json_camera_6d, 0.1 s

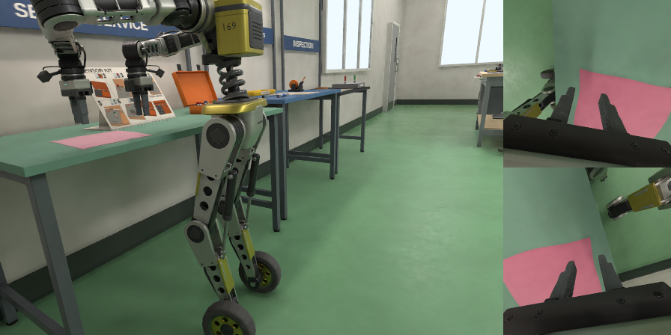R -392 -200 1133, 5 96 28, 75 14 -64, 38. L -530 -149 980, 5 96 28, -76 -15 64, 41. Base. Camera 1011, -5 -96 -28
{"right": {"position": [-0.392, -0.200, 1.133], "rotation": [0.654, -0.245, 0.716, 0.755, 0.143, -0.640], "gripper": 0.038}, "left": {"position": [-0.530, -0.149, 0.980], "rotation": [-0.654, 0.242, -0.717, -0.755, -0.151, 0.638], "gripper": 0.041}, "base": [0.000, 0.000, 0.000]}

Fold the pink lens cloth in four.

{"right": {"position": [-0.392, -0.196, 1.134], "rotation": [0.651, -0.243, 0.720, 0.758, 0.148, -0.635], "gripper": 0.038}, "left": {"position": [-0.529, -0.144, 0.981], "rotation": [-0.650, 0.243, -0.720, -0.758, -0.149, 0.635], "gripper": 0.041}, "base": [0.000, 0.000, 0.000]}
